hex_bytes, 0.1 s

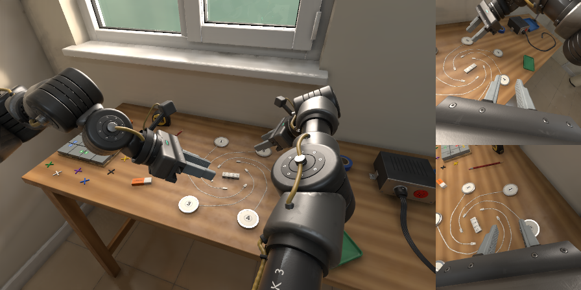R 133 463 577, -57 72 40, 52 -7 85, 44. L -33 355 354, 79 60 16, 30 -15 -94, 31. Camera 555, -1 63 78, 100 2 0

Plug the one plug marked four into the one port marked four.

84F7928DD8607AB7B898982487583181F7D27D1B7D
